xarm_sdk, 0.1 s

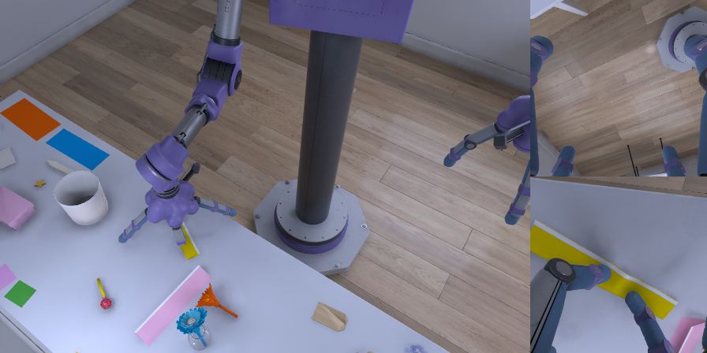R 558 -298 758, -1 0 -100, 86 51 -1, 33, tips 0 -27 179, 146 0 158, 0 26 179, -146 0 158. L 444 406 1094, 0 0 -100, 0 -100 0, 195, tips 0 110 179, 110 0 179, 0 -110 179, -110 0 179. Camera 1083 86 1770, -59 -16 -79, -26 97 -1
right.set_servo_cartesian([558.1, -298.4, 758.4, -179.6, -0.2, 120.8])
right.set_gripper_position(146)
right.move_thumb(0.0, -26.7, 179.0)
right.move_index(146.0, 0.0, 157.6)
right.move_middle(-0.1, 26.3, 178.6)
right.move_ring(-146.0, 0.0, 157.5)
left.set_servo_cartesian([443.8, 405.6, 1093.6, -180.0, 0.0, 0.0])
left.set_gripper_position(850)
left.move_thumb(0.0, 109.8, 178.8)
left.move_index(109.9, 0.0, 178.8)
left.move_middle(0.0, -109.9, 178.8)
left.move_ring(-109.9, -0.1, 178.8)

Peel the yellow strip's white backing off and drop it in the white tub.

right.set_servo_cartesian([567.1, -288.7, 757.4, -180.1, 0.0, 130.8])
right.set_gripper_position(145)
right.move_thumb(0.0, -26.2, 178.8)
right.move_index(145.4, 0.0, 157.8)
right.move_middle(0.2, 27.2, 178.5)
right.move_ring(-146.0, 0.0, 157.6)
